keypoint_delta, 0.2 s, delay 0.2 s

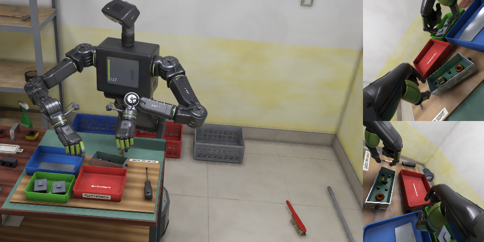R -360 1058 1449, 11 99 -9, 73 -14 -67, 20, tips 17 23 106, 17 72 108, 6 44 74, -10 41 66, -21 40 59. L -171 1076 1525, 13 98 -16, 27 12 96, 13, tips 15 -27 125, 15 -66 125, 6 -44 75, -10 -40 66, -22 -39 59. Base. Camera 1165, 4 51 86, 100 -7 0

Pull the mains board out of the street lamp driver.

R538488576465497473490502493t500500500i500500500m500500500r500499500l500499501 L497501501505500502502498494t500500500i500499500m500500500r500500500l500500500 B500500500
